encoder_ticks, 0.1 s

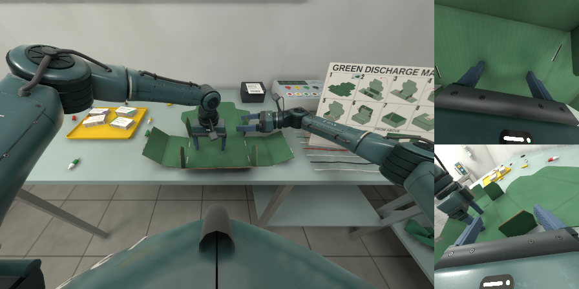R joints 68 38 -83 62 -20 50 -82, 604 -102 61, 22 94 -25, 93 -28 -25, 110. L joints 101 9 -120 76 109 -66 58, 509 27 15, 1 0 -100, 3 100 0, 90. Torso joints 361. Base. Head 0 46. Camera 108 0 441, 70 0 -72, 0 -100 0
2819,2477,1099,2757,1824,2616,1118,110,3198,2147,686,2909,3285,1294,2713,90,361,0,0,2048,2047,2570

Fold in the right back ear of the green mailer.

2835,2466,1093,2734,1818,2689,1123,110,3185,2147,682,2907,3281,1305,2706,90,361,0,0,2048,2047,2570
